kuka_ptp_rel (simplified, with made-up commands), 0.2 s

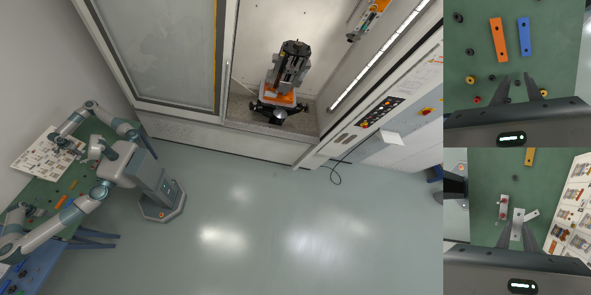R joints 105 25 -98 105 -78 85 -12, 564 -64 156, 0 0 -100, 100 1 0, 27. L joints 110 64 -122 108 -86 74 -49, 546 422 47, 0 -1 -100, -100 1 0, 39. Torso joints 685. Base. Camera -731 395 1460, 5 -52 -85, -98 -18 5

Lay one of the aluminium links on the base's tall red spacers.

R: PTP_REL {A1 -0.03, A2 -0.12, A3 0.09, A4 -0.12, A5 0.02, A6 0.06, A7 0.17}
R: GRIP(14.7)
L: PTP_REL {A1 -0.29, A2 1.22, A3 0.41, A4 -1.68, A5 0.03, A6 0.56, A7 -2.71}
